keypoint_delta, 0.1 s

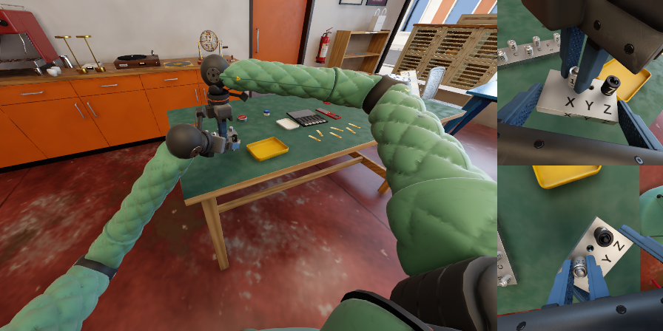R -95 324 558, 0 100 0, 44 0 -90, 18. L -94 340 527, 30 53 79, 93 0 -36, 100. Camera 1302, 0 65 76, 100 0 0

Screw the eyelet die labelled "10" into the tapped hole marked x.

R500500499495499510505499493 L500499499490499505509499497
